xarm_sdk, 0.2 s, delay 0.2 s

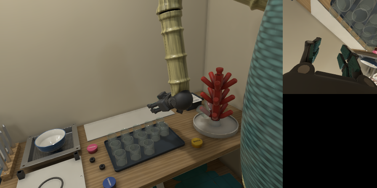R 663 -157 225, 85 -24 -47, 8 94 -32, 62. Camera 72 430 673, 70 -58 -42, -67 -74 -9
arm.set_servo_cartesian([662.7, -157.2, 225.5, -145.6, 55.3, -155.7])
arm.set_gripper_position(470)

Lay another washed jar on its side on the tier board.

arm.set_servo_cartesian([646.3, -81.7, 196.6, -163.2, 63.2, -158.3])
